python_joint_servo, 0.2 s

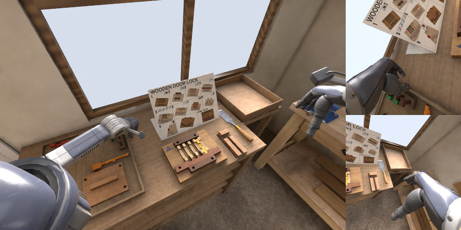R joints 50 84 -56 99 63 -97 37, 530 -239 409, 0 0 -100, 100 0 0, 96, tips 15 -12 123, 21 106 124, 4 106 125, -13 107 122, -28 104 102. L joints 83 57 -101 96 29 -52 27, 496 383 104, 3 18 -98, -100 -4 -4, 11, tips 15 -28 124, 15 -65 126, 6 -44 75, -10 -40 66, -21 -40 59. Torso joints 686. Base. Head 20 45. Camera 110 28 730, 66 24 -71, 34 -94 0
right.servo_j([0.870, 1.474, -0.973, 1.720, 1.099, -1.685, 0.648])
right.gripper.move(0.096)
right.move_thumb(0.015, -0.012, 0.123)
right.move_index(0.021, 0.106, 0.124)
right.move_middle(0.004, 0.106, 0.125)
right.move_ring(-0.013, 0.107, 0.122)
right.move_little(-0.028, 0.104, 0.102)
left.servo_j([1.446, 0.994, -1.757, 1.669, 0.512, -0.899, 0.479])
left.gripper.move(0.011)
left.move_thumb(0.015, -0.028, 0.124)
left.move_index(0.015, -0.065, 0.126)
left.move_middle(0.006, -0.044, 0.075)
left.move_ring(-0.010, -0.040, 0.066)
left.move_little(-0.021, -0.040, 0.059)
torso.move(0.686)
base.move(0.000, 0.000, 0.000)
head.move(0.342, 0.788)

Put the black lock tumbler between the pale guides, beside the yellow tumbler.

left.servo_j([1.508, 1.002, -1.732, 1.619, 0.468, -0.925, 0.523])
left.move_thumb(0.015, -0.029, 0.124)
left.move_index(0.015, -0.064, 0.126)
left.move_little(-0.022, -0.040, 0.059)
